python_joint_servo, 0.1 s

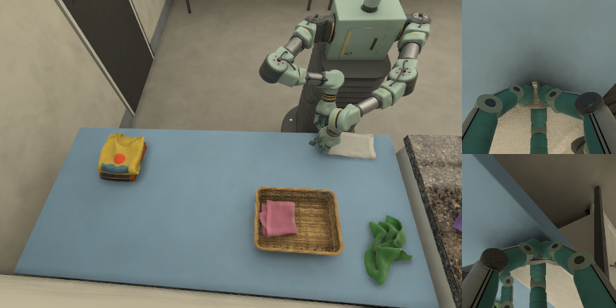R joints 101 35 -117 140 -153 94 154, 416 -151 833, 41 -1 -91, -30 94 -15, 3, tips 0 -5 147, 2 5 148, -15 7 144. L joints 93 -17 -106 46 -100 97 -90, 520 -155 833, -9 -2 -100, -52 -85 7, 5, tips 0 6 145, 7 -8 147, -13 -7 142. Torso joints 280. Base. Camera 1139 -461 1835, -49 -10 -87, -8 99 -7
right.servo_j([1.756, 0.615, -2.035, 2.448, -2.668, 1.648, 2.684])
right.gripper.move(0.003)
right.move_thumb(0.000, -0.005, 0.147)
right.move_index(0.002, 0.005, 0.148)
right.move_middle(-0.015, 0.007, 0.144)
left.servo_j([1.622, -0.304, -1.855, 0.802, -1.753, 1.694, -1.574])
left.gripper.move(0.005)
left.move_thumb(0.000, 0.006, 0.145)
left.move_index(0.007, -0.008, 0.147)
left.move_middle(-0.013, -0.007, 0.142)
torso.move(0.280)
base.move(0.000, 0.000, 0.000)

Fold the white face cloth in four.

right.servo_j([1.815, 0.690, -2.005, 2.418, -2.492, 1.574, 2.544])
right.gripper.move(0.006)
right.move_thumb(0.000, 0.012, 0.136)
right.move_index(-0.017, -0.010, 0.131)
right.move_middle(0.000, 0.000, 0.136)
left.servo_j([1.646, -0.379, -1.867, 0.674, -1.736, 1.759, -1.652])
left.gripper.move(0.031)
left.move_thumb(0.000, -0.022, 0.123)
left.move_index(-0.029, 0.017, 0.109)
left.move_middle(0.014, 0.008, 0.121)
